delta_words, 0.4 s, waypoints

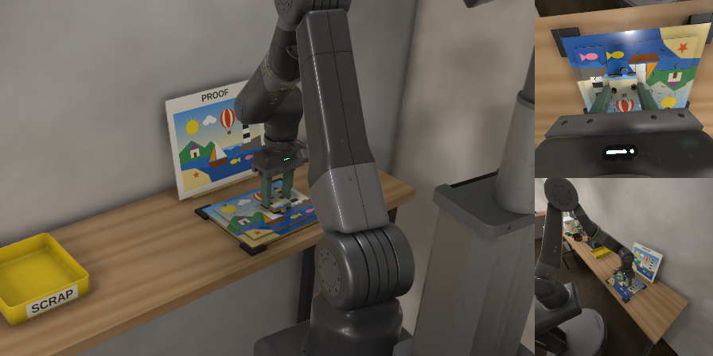R 58 783 1299, 0 100 0, -77 0 -64, 47. Base. Camera 822, 2 49 87, 100 -5 0

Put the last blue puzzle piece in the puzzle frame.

R down 6 away 2 close 6 B500500500
